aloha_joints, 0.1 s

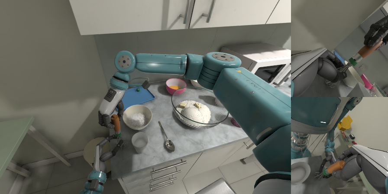R joints 93 26 -89 90 121 -70 -61, 411 -24 197, 0 1 -100, -49 87 0, 22, tips 14 26 124, 21 64 125, 4 61 125. L joints -9 7 -30 102 2 5 88, 409 -16 73, 39 -92 3, -92 -39 -2, 17, tips 16 -29 124, 21 -59 125, 5 -63 125. Torso joints 401. Base. Head -22 41. Camera 118 -32 556, 70 -28 -66, -37 -93 0
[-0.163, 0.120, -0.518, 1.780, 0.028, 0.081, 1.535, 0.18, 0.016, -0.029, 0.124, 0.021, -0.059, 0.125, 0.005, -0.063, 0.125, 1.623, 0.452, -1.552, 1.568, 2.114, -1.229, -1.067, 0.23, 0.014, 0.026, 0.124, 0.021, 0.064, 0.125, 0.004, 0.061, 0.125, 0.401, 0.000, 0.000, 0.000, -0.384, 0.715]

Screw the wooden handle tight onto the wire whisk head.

[-0.163, 0.120, -0.517, 1.770, 0.029, 0.090, 1.535, 0.02, 0.016, -0.054, 0.115, 0.020, -0.044, 0.119, 0.005, -0.053, 0.121, 1.701, 0.574, -1.665, 1.798, 1.932, -0.914, -0.542, 0.07, 0.018, 0.043, 0.120, 0.021, 0.052, 0.122, 0.004, 0.055, 0.123, 0.403, 0.000, 0.000, 0.000, -0.382, 0.715]
